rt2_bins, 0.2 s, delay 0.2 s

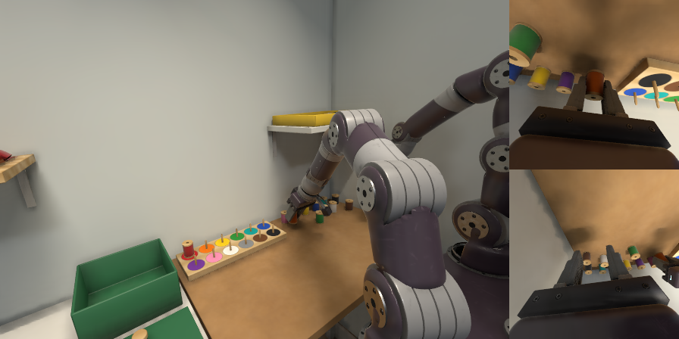R 361 -260 934, 35 0 -94, -1 100 -1, 44. L 548 -27 848, 56 1 -83, -1 100 1, 31. Base. Camera -58 519 1246, 81 -52 -25, -55 -83 -7

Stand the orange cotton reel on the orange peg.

0 128 128 128 128 128 128 135 126 145 138 128 128 128 176 128 128 128
